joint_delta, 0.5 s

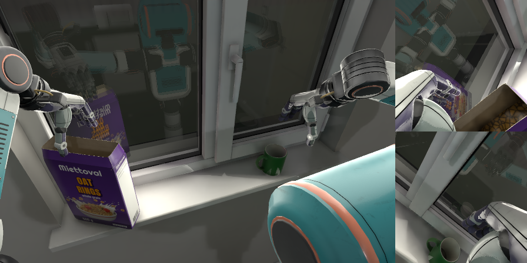R joints 125 55 -76 126 95 -100 71, 386 -159 288, 0 0 -100, 100 0 0, 93, tips 15 -10 122, 21 103 119, 4 105 123, -13 105 119, -28 102 98. L joints 120 65 -77 81 103 -96 -7, 492 377 323, -4 3 -100, -87 50 5, 93, tips 15 10 122, 21 -103 119, 4 -105 123, -13 -106 119, -28 -102 98. Torso joints 459. Camera -13 254 661, 76 -26 -60, -32 -95 0

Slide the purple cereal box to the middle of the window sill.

R496535508504503495469500 L499497500493499500491500
